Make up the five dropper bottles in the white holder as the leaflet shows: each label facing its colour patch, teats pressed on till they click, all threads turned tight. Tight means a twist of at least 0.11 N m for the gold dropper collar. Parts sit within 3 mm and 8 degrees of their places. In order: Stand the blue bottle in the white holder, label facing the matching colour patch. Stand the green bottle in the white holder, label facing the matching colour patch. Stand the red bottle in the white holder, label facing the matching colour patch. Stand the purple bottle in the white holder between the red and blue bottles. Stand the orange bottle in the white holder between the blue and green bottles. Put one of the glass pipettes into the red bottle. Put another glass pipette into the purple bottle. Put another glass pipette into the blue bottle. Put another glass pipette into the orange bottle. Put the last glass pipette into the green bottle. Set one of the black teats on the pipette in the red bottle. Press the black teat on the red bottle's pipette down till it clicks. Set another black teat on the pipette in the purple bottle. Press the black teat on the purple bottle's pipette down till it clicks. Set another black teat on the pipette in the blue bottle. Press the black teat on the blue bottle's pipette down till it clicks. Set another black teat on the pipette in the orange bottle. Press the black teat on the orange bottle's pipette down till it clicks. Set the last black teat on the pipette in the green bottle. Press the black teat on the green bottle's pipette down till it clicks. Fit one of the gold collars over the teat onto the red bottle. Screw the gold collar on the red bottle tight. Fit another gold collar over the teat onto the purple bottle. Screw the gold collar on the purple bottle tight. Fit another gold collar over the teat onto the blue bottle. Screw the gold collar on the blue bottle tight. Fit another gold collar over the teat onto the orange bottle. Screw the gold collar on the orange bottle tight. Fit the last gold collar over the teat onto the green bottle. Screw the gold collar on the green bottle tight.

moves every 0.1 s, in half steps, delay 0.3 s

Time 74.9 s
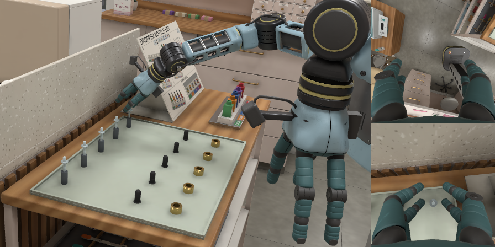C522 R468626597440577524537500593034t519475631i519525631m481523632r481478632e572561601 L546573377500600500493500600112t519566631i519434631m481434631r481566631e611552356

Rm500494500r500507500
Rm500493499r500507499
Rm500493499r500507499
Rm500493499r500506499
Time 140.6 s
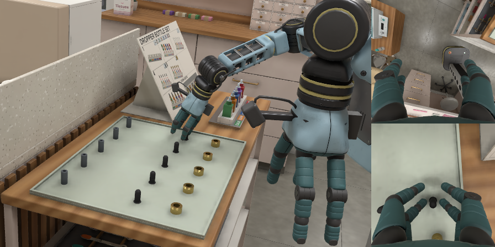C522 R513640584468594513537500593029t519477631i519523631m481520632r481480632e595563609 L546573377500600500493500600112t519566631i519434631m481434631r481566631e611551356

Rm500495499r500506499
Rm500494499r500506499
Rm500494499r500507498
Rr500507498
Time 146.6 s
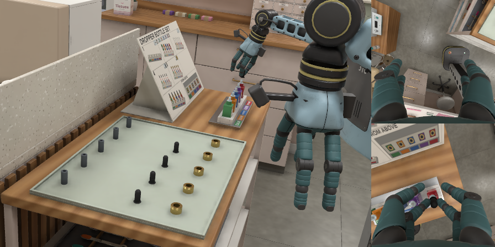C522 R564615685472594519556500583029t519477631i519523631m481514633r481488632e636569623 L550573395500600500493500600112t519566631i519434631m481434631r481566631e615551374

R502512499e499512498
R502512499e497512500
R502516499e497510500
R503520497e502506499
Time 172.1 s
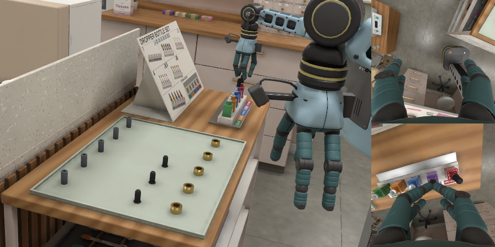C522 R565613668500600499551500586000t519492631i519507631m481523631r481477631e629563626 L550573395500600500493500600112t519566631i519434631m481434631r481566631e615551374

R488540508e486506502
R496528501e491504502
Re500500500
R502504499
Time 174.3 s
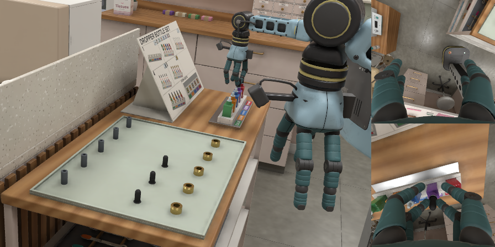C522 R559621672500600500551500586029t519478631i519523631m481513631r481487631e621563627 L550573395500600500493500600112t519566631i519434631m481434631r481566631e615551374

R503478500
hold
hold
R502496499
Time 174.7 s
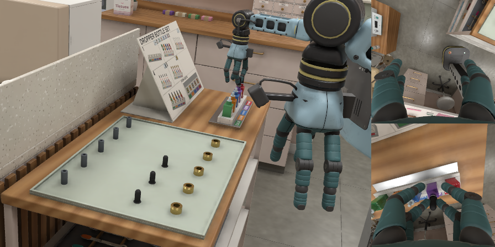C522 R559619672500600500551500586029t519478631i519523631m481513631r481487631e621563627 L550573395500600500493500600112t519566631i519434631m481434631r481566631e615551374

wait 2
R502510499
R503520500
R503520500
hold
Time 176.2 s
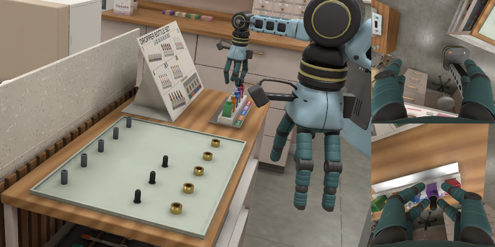C522 R559621672500600500551500586029t519478631i519523631m481519631r481481631e621563627 L550573395500600500493500600112t519566631i519434631m481434631r481566631e615551374

Rr500501500
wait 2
R498460491
R492430478
R478430445503494503500e511504498
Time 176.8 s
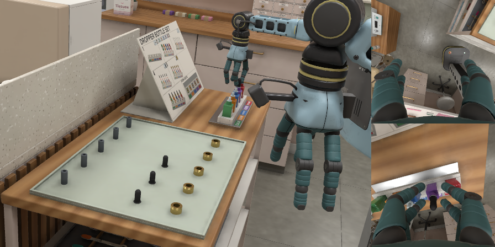C522 R559621672500600500551500586029t519478631i519523631m481523631r481477631e621563627 L550573395500600500493500600112t519566631i519434631m481434631r481566631e615551374

R464452407502488506500e520510496
R451476381502484509500
R446490369502484509500
R444496363501482510500
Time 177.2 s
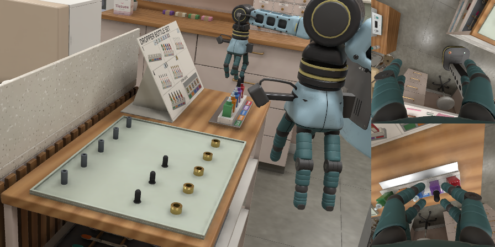C522 R557614669500600500550500587029t519478631i519523631m481523631r481477631e622563627 L550573395500600500493500600112t519566631i519434631m481434631r481566631e615551374

R442498362501482510500
R444498360501482510500e481502503
R444498360501482510500e474504504
R444498360501482510500
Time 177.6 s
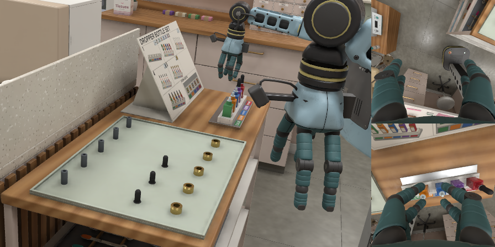C522 R547611647494600503541500591029t519478631i519523631m481522631r481478631e624563627 L550573395500600500493500600112t519566631i519434631m481434631r481566631e615551374

R442498362502482511500
R444500360502482511500
R444502360501484510500
R444506360501484510500
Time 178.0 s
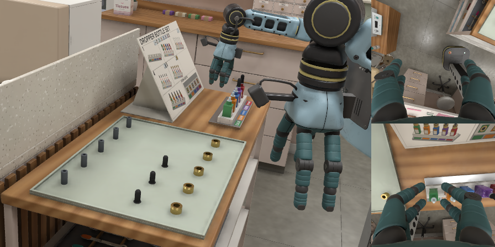C522 R538611625489599504532500595029t519478631i519523631m481522631r481478631e619563628 L550573395500600500493500600112t519566631i519434631m481434631r481566631e615551374

R445512362501482510500
R445516362499482511500
R445522362499482511500
R445524362498482513500
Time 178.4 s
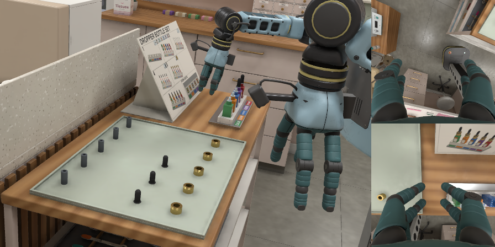C522 R528611603484599505523499597029t519478631i519523631m481522631r481478631e606560628 L550573395500600500493500600112t519566631i519434631m481434631r481566631e615551374

R447528363498482510500
R447528363498482510500
R447528363498482510500e387492447
R447528363498482513500e389490437
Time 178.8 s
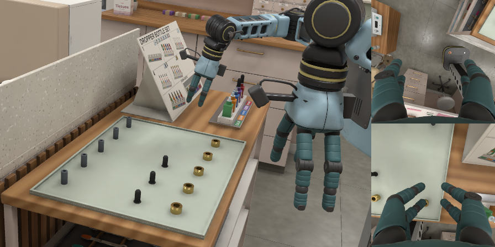C522 R518615582478597504514499599029t519478631i519523631m481522631r481478631e590558625 L550573395500600500493500600112t519566631i519434631m481434631r481566631e615551374

R447528363498482513500e391494428
R445526365498482513500
R448530368499484511500
R455544385499486511500
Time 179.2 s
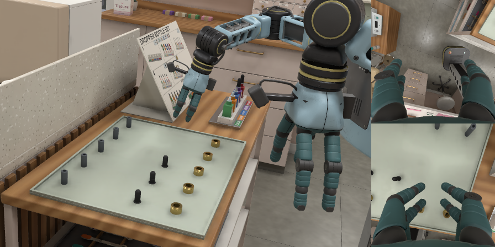C522 R509619560473596501504500600029t519478631i519523631m481522631r481478631e571557616 L550573395500600500493500600112t519566631i519434631m481434631r481566631e615551374

R466556407499488508500
R480548441
hold
R498512489
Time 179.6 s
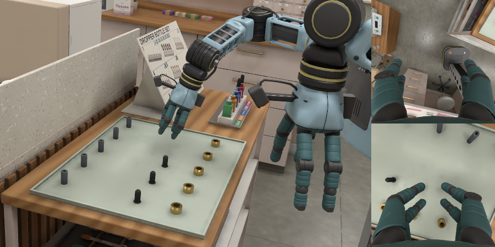C522 R500625540468595499496499600029t519478631i519523631m481522631r481478631e557559603 L550573395500600500493500600112t519566631i519434631m481434631r481566631e615551374

hold
hold
hold
R501520502
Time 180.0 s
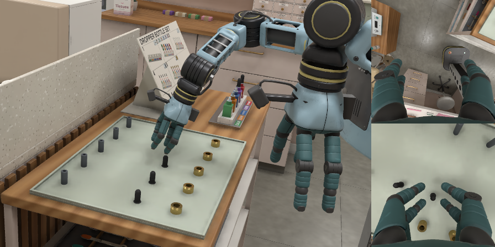C522 R498630534466594498493500600029t519478631i519523631m481522631r481478631e555560600 L550573395500600500493500600112t519566631i519434631m481434631r481566631e615551374

R501540502
R501554502
R501556502498500501500
R503540503
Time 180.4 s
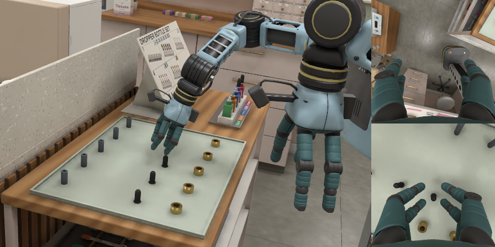C522 R498631534466594498493500600029t519478631i519523631m481522631r481478631e555561600 L550573395500600500493500600112t519566631i519434631m481434631r481566631e615551374

R504522502
hold
hold
hold
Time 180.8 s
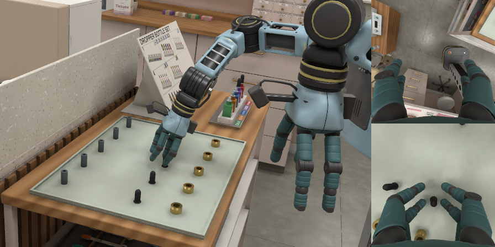C522 R498639534466594498493500600029t519478631i519523631m481522631r481478631e554564598 L550573395500600500493500600112t519566631i519434631m481434631r481566631e615551374

R501500502
hold
hold
R503500503
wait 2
Rm500497501r500503501
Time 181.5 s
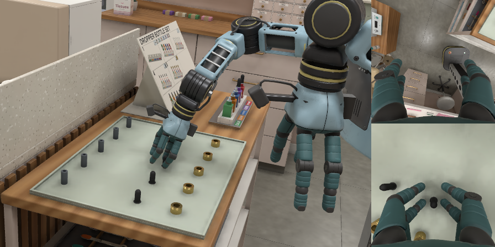C522 R498640534466594497493500600029t519478631i519523631m481522631r481478631e554565598 L550573395500600500493500600112t519566631i519434631m481434631r481566631e615551374

hold
Rm500497501r500503501
Rm500496501r500503501
Rm500496500r500503501
Rm500495500r500504501
Rm500494499r500505500
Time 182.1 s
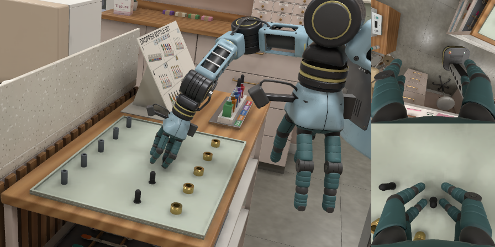C522 R498640534466594497493500600029t519478631i519523631m481520632r481480632e554565599 L550573395500600500493500600112t519566631i519434631m481434631r481566631e615551374

Rm500494499r500506499
Rm500494499r500506499
Rm500494499r500506499
Rm500494499r500506499
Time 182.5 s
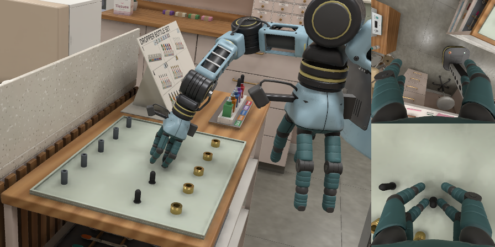C522 R498640534466594497493500600029t519478631i519523631m481514632r481485632e554565599 L550573395500600500493500600112t519566631i519434631m481434631r481566631e615551374

Rm500493498
Rm500492497
hold
R501484502m500492497
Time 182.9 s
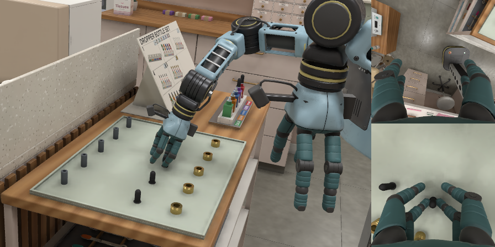C522 R498640534466594497493500600029t519478631i519523631m481513633r481486633e554565599 L550573395500600500493500600112t519566631i519434631m481434631r481566631e615551374

R501456502m500492497
R501446502
R503458503
hold
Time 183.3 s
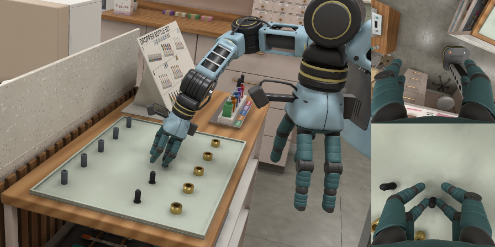C522 R498638534466594497493500600029t519478631i519523631m481512632r481486633e555564599 L550573395500600500493500600112t519566631i519434631m481434631r481566631e615551374

hold
hold
hold
R516488534498504501500
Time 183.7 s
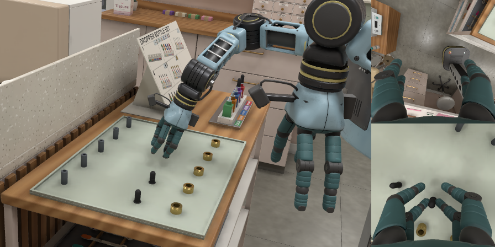C522 R498633535466594497493500600029t519478631i519523631m481512632r481485633e555562600 L550573395500600500493500600112t519566631i519434631m481434631r481566631e615551374

R534478569496508501500
R548468604496512501500e577482584
R557462620493516501500
R562460629494516500500
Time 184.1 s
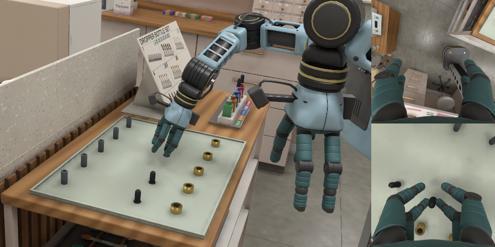C522 R500632538465594497495501600029t519478631i519523631m481511632r481485633e558561604 L550573395500600500493500600112t519566631i519434631m481434631r481566631e615551374

R562460632494516500500
R562460632494516500500
R562458632494518500500
R564458630494518500500
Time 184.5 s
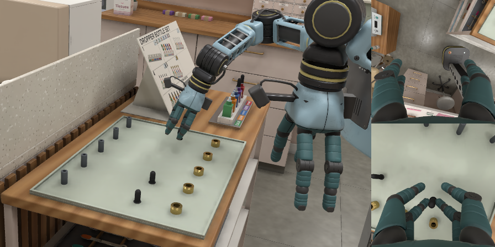C522 R508626556464593497502504600029t519478631i519523631m481511632r481485633e571559615 L550573395500600500493500600112t519566631i519434631m481434631r481566631e615551374

R565458632494518500500
R565460632494516500500e646518515
R565462635494516500500
R565468635496518498500
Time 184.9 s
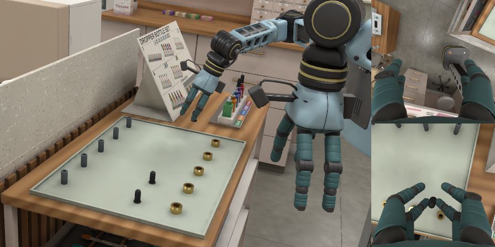C522 R519619579463593497512508599029t519478631i519523631m481511632r481485633e600560627 L550573395500600500493500600112t519566631i519434631m481434631r481566631e615551374

R565474635497518500500
R566482636499518498500e606520479
R566488636499518498500e595518475
R567494638500518500500e584518472
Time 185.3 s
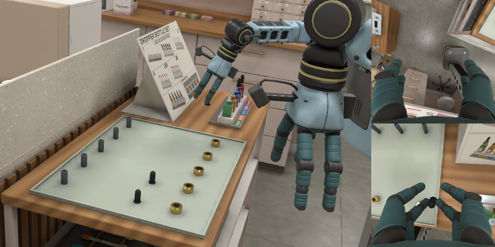C522 R529613601463593497521511597029t519478631i519523631m481511632r481485633e622563627 L550573395500600500493500600112t519566631i519434631m481434631r481566631e615551374

R569496636502518499500e571514472
R569496636502518499500e560510474
R569498636502518499500e547508478
R569498636502518499500e537506481
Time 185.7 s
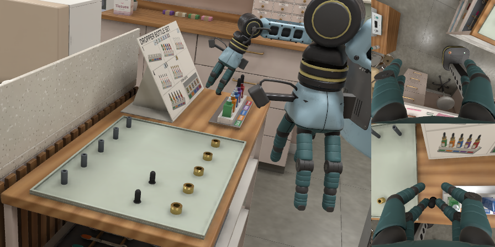C522 R539612622463593500531512594029t519478631i519523631m481511632r481485633e636566623 L550573395500600500493500600112t519566631i519434631m481434631r481566631e615551374

R566500633502518499500e525508486
R560514620502516499500
R550530600502514499500
R534528566
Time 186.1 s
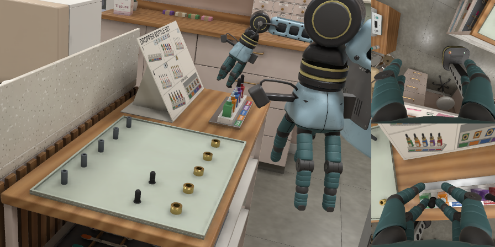C522 R550611644463593504540512591029t519478631i519523631m481511632r481485633e643567620 L550573395500600500493500600112t519566631i519434631m481434631r481566631e615551374

hold
R509506513
hold
hold
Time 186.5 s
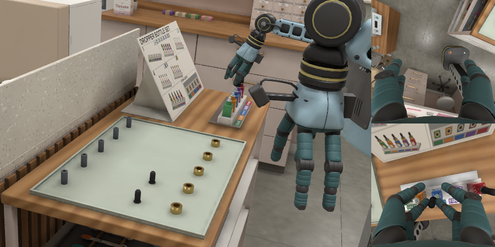C522 R556615657464593506545512589029t519478631i519523631m481511632r481485633e644568619 L550573395500600500493500600112t519566631i519434631m481434631r481566631e615551374

hold
R500504500m500494498
R500508500m500491497
R500510500m500488496
R502510499m500485495
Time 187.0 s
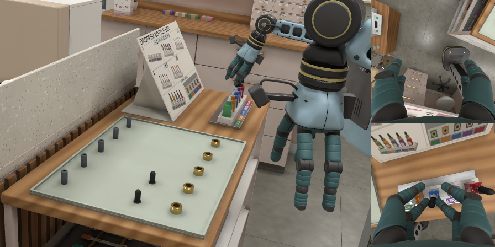C522 R557616658464593506545511588029t519478631i519523631m481511632r481485633e644568619 L550573395500600500493500600112t519566631i519434631m481434631r481566631e615551374

R502512499m500484494
R502514499m500484493
R503512500
hold
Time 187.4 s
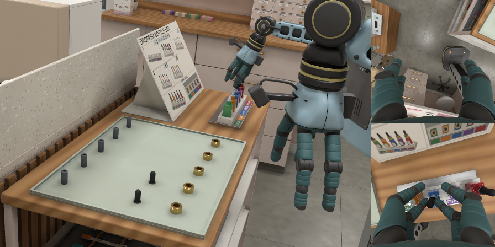C522 R557618657464593506545511588029t519478631i519523631m481508631r481483634e644568619 L550573395500600500493500600112t519566631i519434631m481434631r481566631e615551374

hold
R502500499
hold
hold
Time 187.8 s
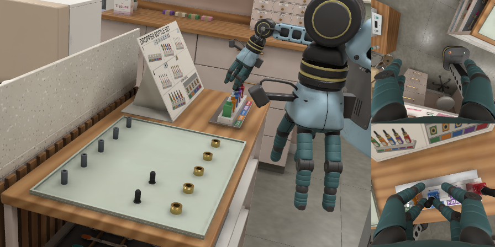C522 R557619658464593506545511588029t519478631i519523631m481505631r481480634e644568619 L550573395500600500493500600112t519566631i519434631m481434631r481566631e615551374

hold
hold
hold
hold
R503500500490500506500
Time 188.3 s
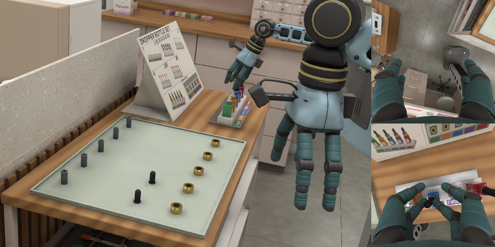C522 R557619657464593506545511588029t519478631i519523631m481505631r481480634e644568619 L550573395500600500493500600112t519566631i519434631m481434631r481566631e615551374

R504500505481500511500
R507502508472500514500
R505500509472500514500
R505500506480500510500
hold
